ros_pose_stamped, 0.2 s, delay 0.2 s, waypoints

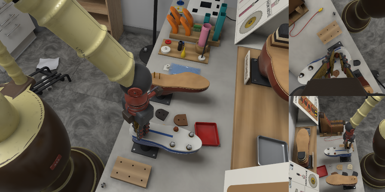R 485 187 186, 1 0 -100, -91 41 -1, 18. Camera 634 -109 854, -23 54 -81, 92 39 -1
pose: {position: {x: 0.4853, y: 0.1868, z: 0.1863}, orientation: {x: -0.541, y: 0.841, z: -0.001, w: 0.003}}
gripper: {position: 0.0178}

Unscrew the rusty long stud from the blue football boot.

pose: {position: {x: 0.4860, y: 0.1877, z: 0.1863}, orientation: {x: -0.544, y: 0.839, z: -0.001, w: 0.002}}
gripper: {position: 0.0000}
